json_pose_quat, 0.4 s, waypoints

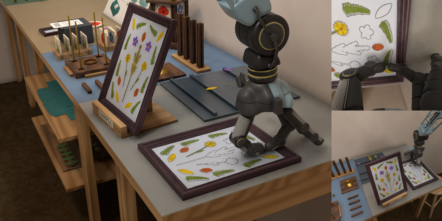R 760 -232 10, 8 -1 -100, 100 -2 8, 4, tips 0 -15 157, 30 117 163, 0 12 159, -30 118 163. Camera 252 -1013 560, 30 85 -44, 93 -36 -4
{"arm": {"position": [0.760, -0.232, 0.010], "rotation": [0.029, 0.714, 0.699, 0.024], "gripper": 0.004, "thumb": [0.000, -0.015, 0.157], "index": [0.030, 0.117, 0.163], "middle": [0.000, 0.012, 0.159], "ring": [-0.030, 0.118, 0.163]}}

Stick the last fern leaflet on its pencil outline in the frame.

{"arm": {"position": [0.762, -0.232, 0.009], "index": [0.030, 0.121, 0.160], "ring": [-0.030, 0.122, 0.160]}}
